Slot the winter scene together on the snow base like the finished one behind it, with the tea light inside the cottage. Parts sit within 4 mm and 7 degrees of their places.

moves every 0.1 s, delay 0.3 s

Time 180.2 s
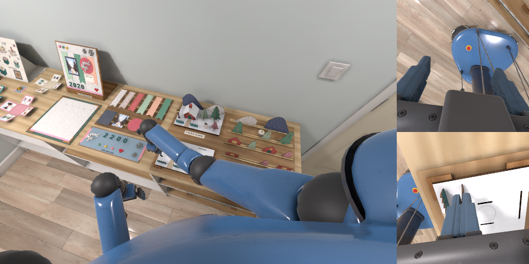C557 R452708349500600500528500596003e510634297 L434692285500600500597500523094e457654211

hold
hold
R500498500
R500489500
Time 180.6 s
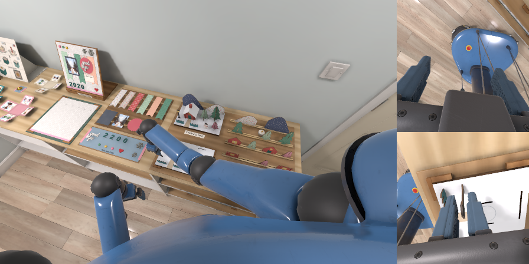C557 R452708349500600500528500596018e510634297 L434692285500600500597500523094e457654211

R501478500
R507471499
R516469499500500500512
R529473500
R540479501
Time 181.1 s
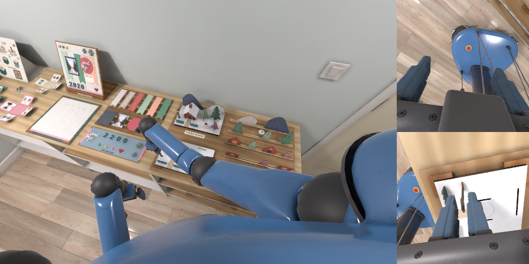C557 R452704349500600500528500596018e511635296 L434692285500600500597500523094e457654211

R548485503
R552489504
R552493505
R552496506
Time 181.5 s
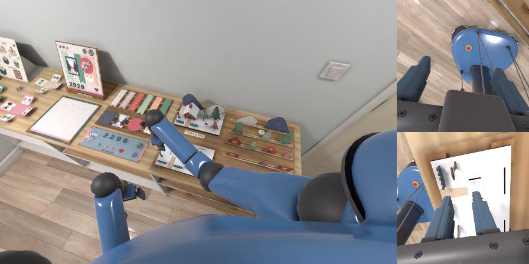C557 R464692349500600500528500596030e520642293 L434692285500600500597500523094e457654211

R553497508
R552498509
R551499509
R552500510
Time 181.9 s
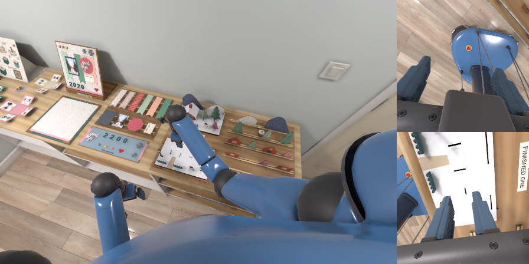C557 R486688352500600500528500596030e532648289 L434692285500600500597500523094e457654211

R552501511
R551501512
R551501512
R550501512
